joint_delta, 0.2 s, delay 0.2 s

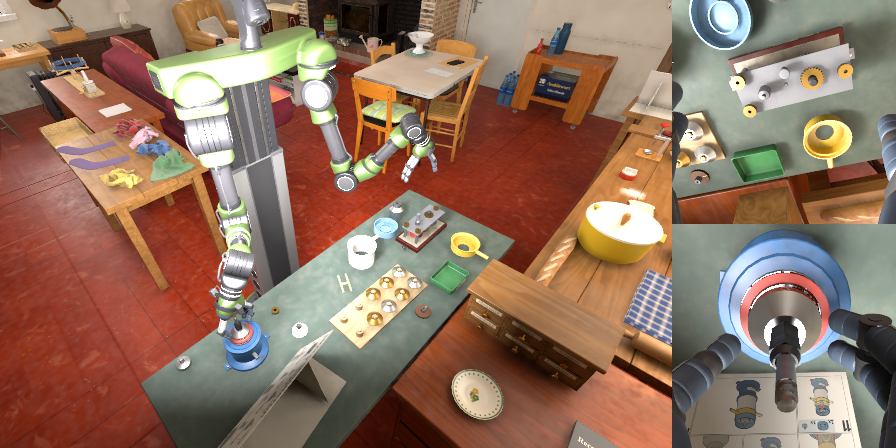R joints 26 -10 125 -30 -88 -138, 361 -421 921, -3 0 -100, -25 97 1, 59, tips 0 -39 145, 12 38 147, -12 38 146. L joints 35 9 133 -23 -106 -158, 385 480 1067, 0 0 -100, 34 94 0, 126, tips 0 75 145, 12 -74 147, -12 -74 147. Torso joints 666. Base. Camera 1036 -610 1875, -55 51 -66, 70 71 -3

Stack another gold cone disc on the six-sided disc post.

R432535559483407480504t500498500i500502500m500502500 B500500500
